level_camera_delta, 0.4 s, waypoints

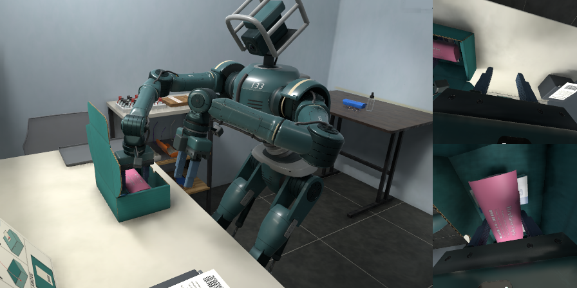R -247 528 973, -8 99 14, -85 0 -53, 63. L -72 411 795, -22 97 -13, 52 0 -85, 51. Base. Camera 1374, 1 37 93, 100 -3 0

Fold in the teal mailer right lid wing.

R500502500500500500512 L500500500 B500500500
